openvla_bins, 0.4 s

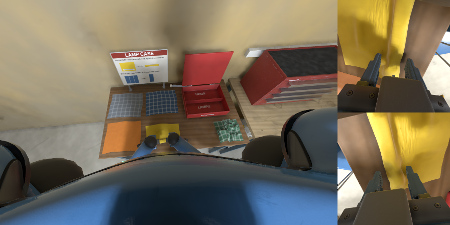R 25 213 884, -2 25 97, -10 -96 25, 52. L -113 230 875, -2 25 97, 10 97 -24, 52. Base. Head -6 63. Camera 920, 0 -46 -89

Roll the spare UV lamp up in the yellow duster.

128 130 136 131 128 128 140 127 130 136 130 128 128 141 128 128 128 128 128
